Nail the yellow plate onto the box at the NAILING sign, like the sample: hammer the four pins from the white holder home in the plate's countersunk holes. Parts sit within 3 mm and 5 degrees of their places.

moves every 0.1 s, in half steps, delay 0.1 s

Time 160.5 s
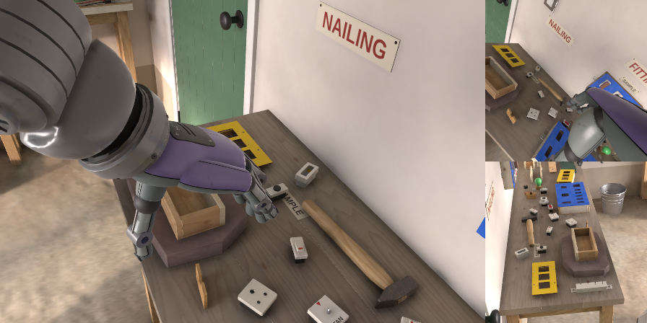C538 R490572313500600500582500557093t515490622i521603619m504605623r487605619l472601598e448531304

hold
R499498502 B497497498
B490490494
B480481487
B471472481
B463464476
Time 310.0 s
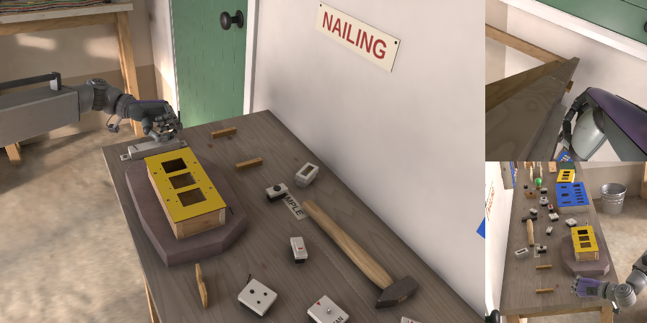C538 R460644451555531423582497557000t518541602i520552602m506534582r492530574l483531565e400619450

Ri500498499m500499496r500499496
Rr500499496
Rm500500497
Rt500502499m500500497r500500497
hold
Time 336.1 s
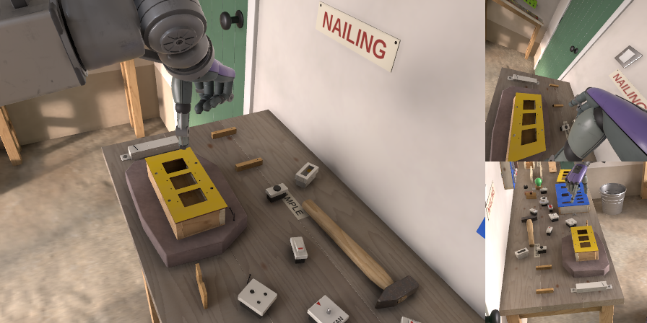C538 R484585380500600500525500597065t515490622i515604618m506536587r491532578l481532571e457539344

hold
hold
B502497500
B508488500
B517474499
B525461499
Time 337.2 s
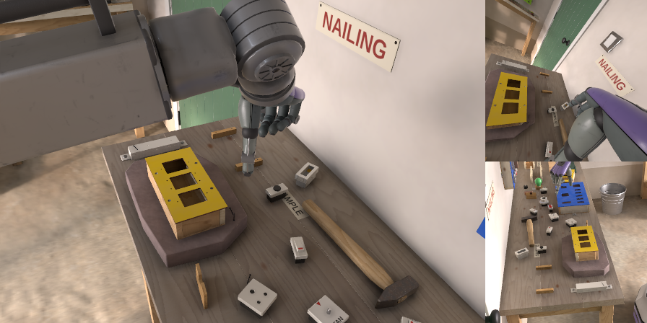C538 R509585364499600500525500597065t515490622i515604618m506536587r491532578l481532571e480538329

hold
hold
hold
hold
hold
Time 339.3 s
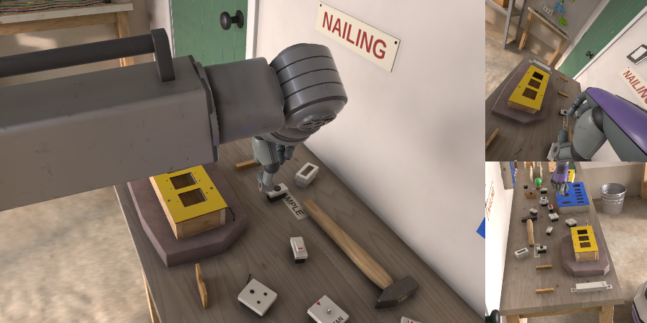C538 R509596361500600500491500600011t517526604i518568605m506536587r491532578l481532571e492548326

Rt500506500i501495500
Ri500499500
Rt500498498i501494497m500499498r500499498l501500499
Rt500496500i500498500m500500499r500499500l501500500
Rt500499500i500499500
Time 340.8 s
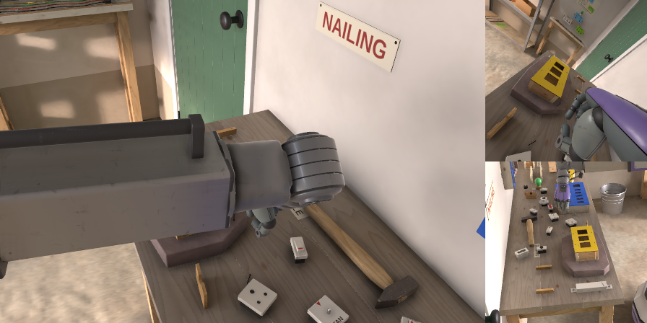C538 R508623357499600500470500595000t517535604i519560604m506537587r492531578l481533570e496568325

R494592487500474500500
R495572489500470500500
R497546493500466500500
R499524497498462499500
R498514499498460499500
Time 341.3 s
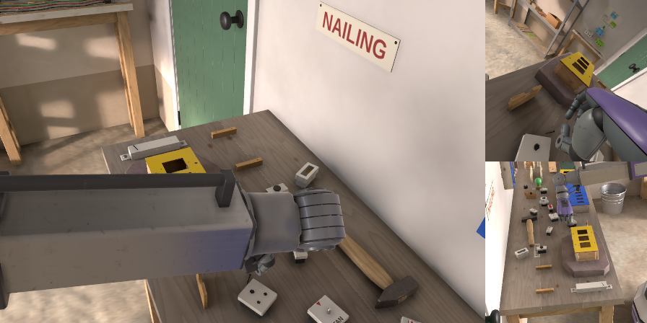C538 R507642355500600501446499584000t517535604i519560605m506537587r492531578l481533570e501586326

R498510499500460500500
R498508499500462500500
R500508500500462500500
R498508499500462500500
R499508497500460500500
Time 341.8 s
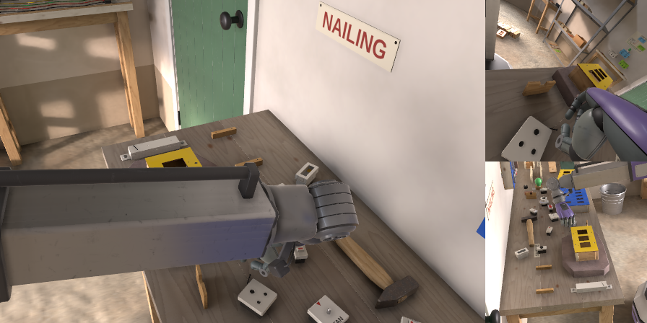C538 R507645355500600500421500561000t517535604i519560605m506537587r492531578l481533570e507589333

R498508499500460500500
R500508500500466500500
R498506499500472500500
R499502497500482500500
hold
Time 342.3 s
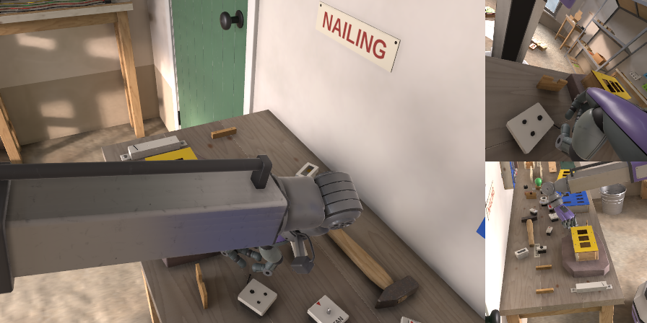C538 R507647355500600501407500536000t517535604i519560605m506537587r492531578l481533570e511592339

hold
R498498499
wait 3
R498504499
R498510499500498500500
R499516497500496500500
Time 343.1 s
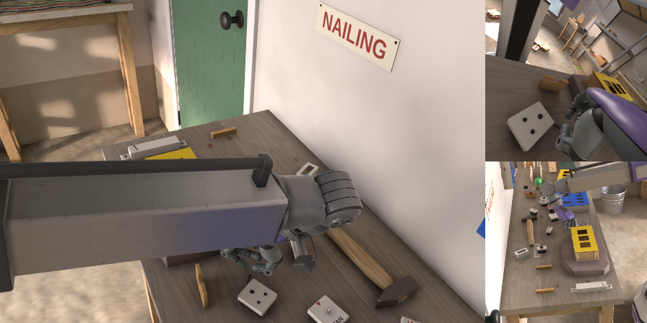C538 R507647355500600501406500534000t517535604i519560605m506537587r492531578l481533570e511592340

R501516498500496500500
R501516498500496500500
R500514500
hold
hold
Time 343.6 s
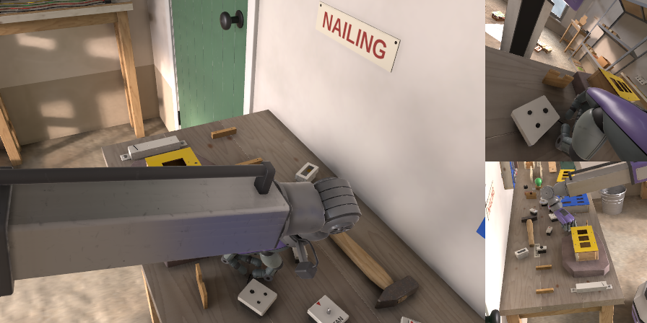C538 R507652355499600500405499531000t517535604i519560605m506537587r492531578l481533570e512596341

hold
R498498496
hold
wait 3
R498500499
R498504499
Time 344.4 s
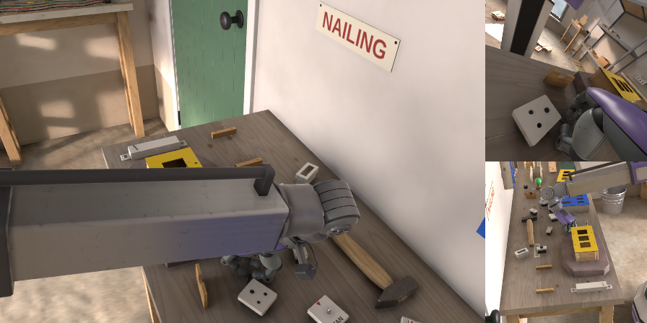C538 R507652355499600500405499531000t517535604i519560605m506537587r492531578l481533570e512596341

R498506499
R499506497
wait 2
Ri499501501
Rt501500501
hold
Rt501500501
hold
Ri499501502
hold
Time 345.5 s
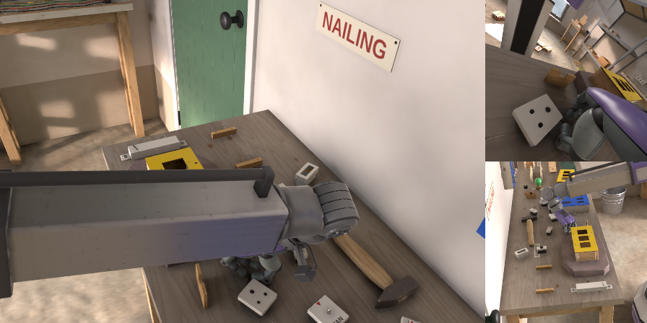C538 R507653355499600500405499531000t518536604i519560604m506537587r492531578l481533570e512597341

hold
Ri499502502
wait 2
R500502500t500501500i500500501
Rt500504498i500496498m500499498r500500499l501499499
Rt500508496i501493496m500498496r500499496l502499496
Rt501509495i502492495m500498496
R499500497t501507497i501495497m500498496r500499496l502499496
R499500497t500496503i499504503m500501503r500501503l500501502
R498498499m500501503r500501503l500500504
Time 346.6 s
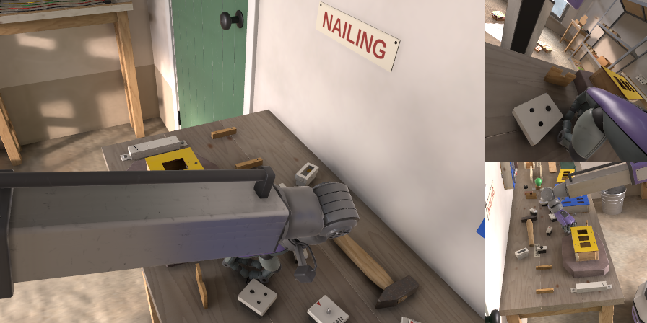C538 R507653355499600500405499531000t518542601i520554601m507535583r492530574l483531566e512598341

Rl500500504
Rm500501502r500500501l500501502
Rt499497502l500501501
Ri499502502l500501501
hold
Rt500502501i500498500
Rt500504500i501496499
R499504497
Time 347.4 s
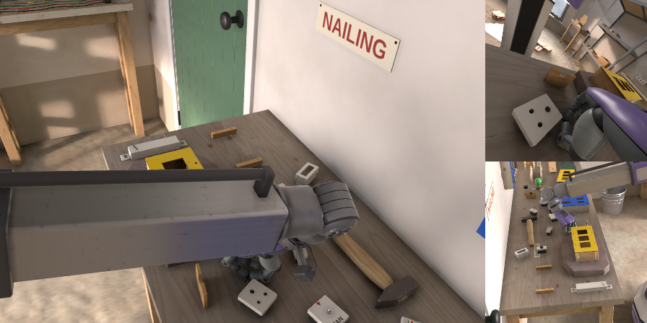C538 R507653355500600500405499531000t517539604i519556603m507536587r492531578l482532570e512597341

hold
R498502499
hold
Rt501499500i500498499m500500499
R498504499t501501499i501496498m500499496r500499497l501500498
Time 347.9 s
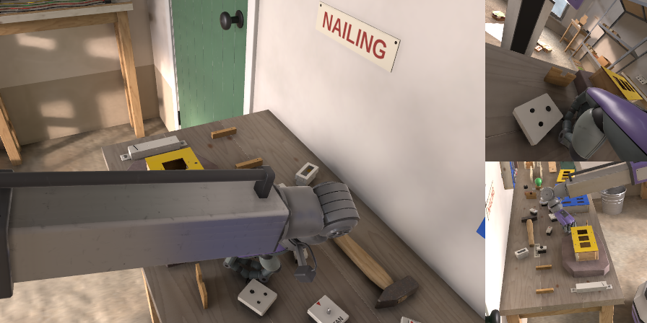C538 R507653355500600500405500531000t517542603i520553602m507536587r492531578l482532570e512597341

Rt501503498i501494497m500498496r500499496l501499496
Ri501495497m500498496r500499496l502499496
Rt501503499i500497498m500498496r500499496l501499496
Rt500502500i499498499m500498496r500499496l501499496
Ri500497498m500499496r500499496
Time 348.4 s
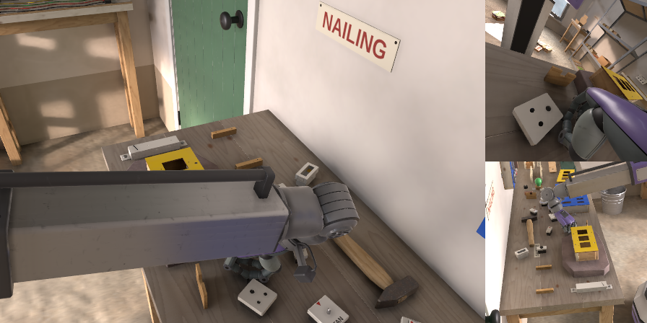C538 R507653355500600500405500531000t517542602i521552602m507534581r492530574l483531565e512598341

Rt501502500m500499496r500499496l500500498
R498504499
hold
hold
hold
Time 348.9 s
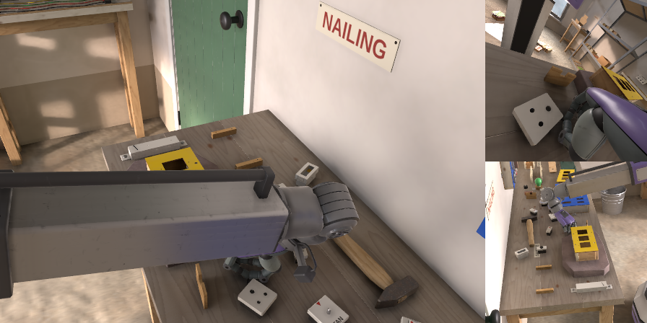C538 R507653355500600500405500531000t518542602i521552601m507532577r492529570l483531562e512598341

hold
hold
R498502499
hold
hold
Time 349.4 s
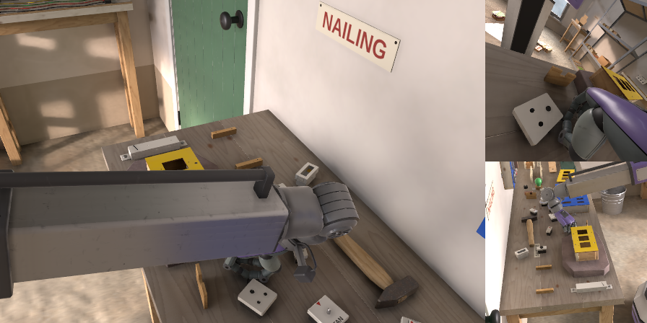C538 R507653355500600500405500531000t518542602i521552601m507532577r492529570l483531562e512598341

R498496499
R498494499
R499490497
R499484497m500501500r500501498
R499480497
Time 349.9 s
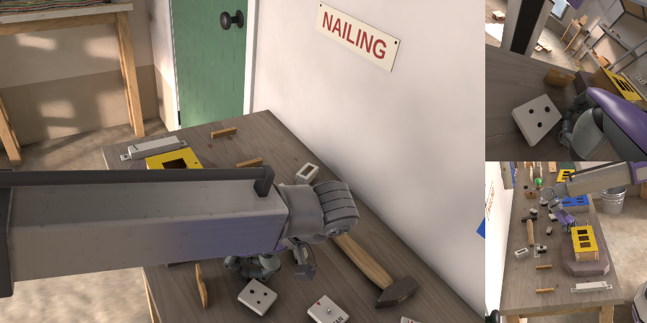C538 R507652355500600500405499531000t518542602i521552602m507532577r492529570l483531562e512597341

R498482499
R498484499
R498486499
hold
hold
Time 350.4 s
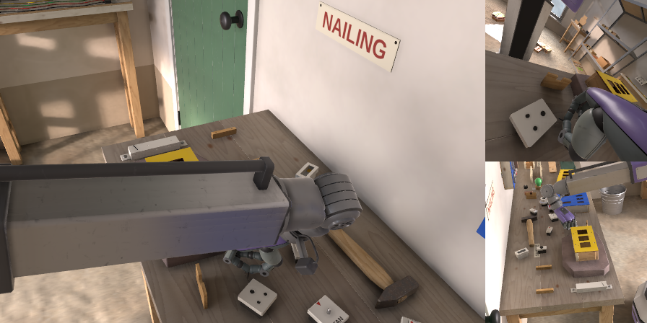C538 R507649355500600500405499531000t518542602i521552602m507533577r492530569l483531561e512594341

hold
hold
hold
hold
hold
R498496499500508500500
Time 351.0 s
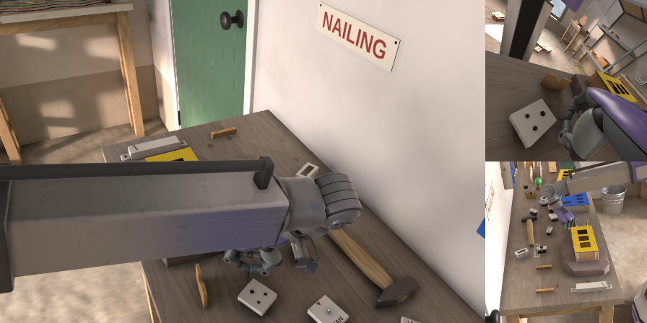C538 R507649355499600500405499531000t518542602i521552602m507533577r492530569l483531561e512593341

R498492499500518500500
R499490497500530500500
R499488497500536500500
R499488497500540500500
R498486499501540498500
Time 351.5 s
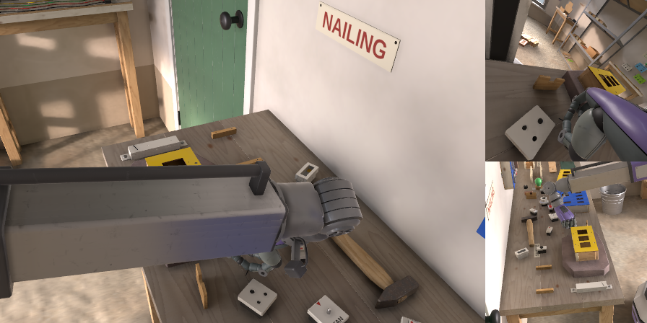C538 R507647355499600500414499550000t518542602i521552602m507533577r492530569l483531561e510592337

R498486499501540498500
R498486499501540498500
R499488497500540500500
R499488497500540500500
R498488499500540500500
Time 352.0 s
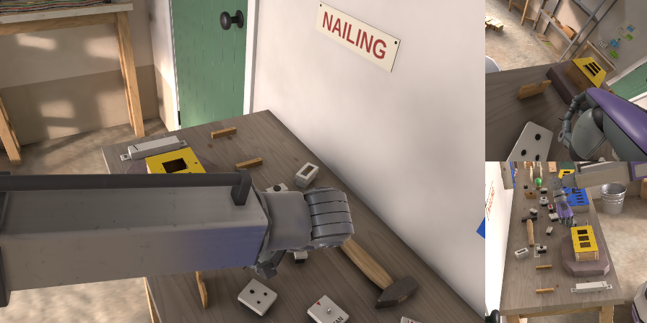C538 R507644355500600500436500577000t518542602i521552602m507533577r492530569l483531561e505589330

R498484499501540498500
R498472499499540497500
R498458499500540500500
R498446499500540500500
R499440497500540500500
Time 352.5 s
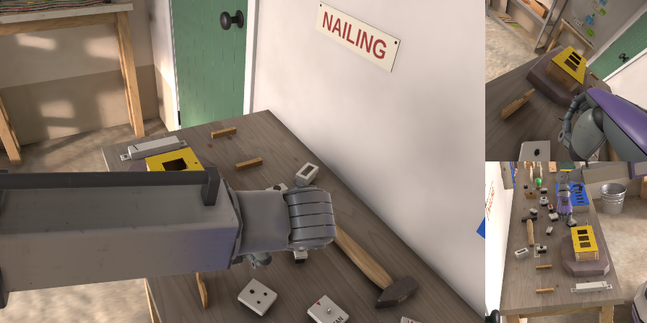C538 R507638355500600500466500594000t518542602i521552602m507533577r492530569l483531561e497584324

R497436498501540498500
R498436499501540498500
R496438502499540497500
R494442506499538494500
R486448515499538490500
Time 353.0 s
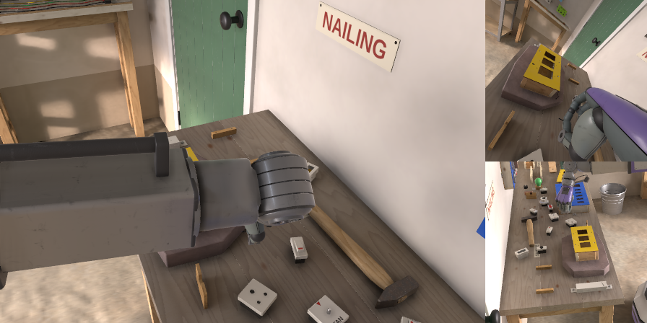C538 R507623356501600499500501600000t518542602i521552602m507533577r492530569l483531561e488571321

R480458523497536486500
R470472535493532481500
R464482543492530476500
R460492550493528471500
R459498552491526470500
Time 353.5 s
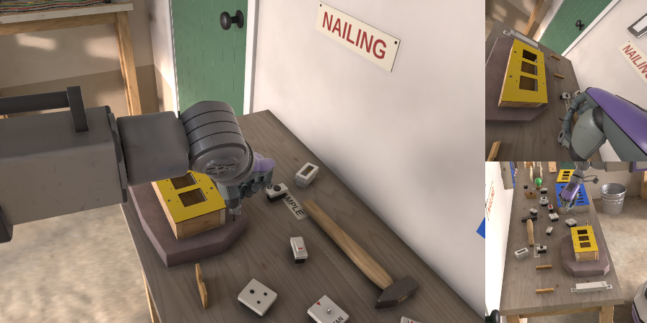C538 R501615363515599493529503596000t518542602i521552602m507533577r492530569l483531561e469563328

R457500555489524469500
R458500554491522470500
R463500545493518474500
R474498533495514482500
R486498517497508491500
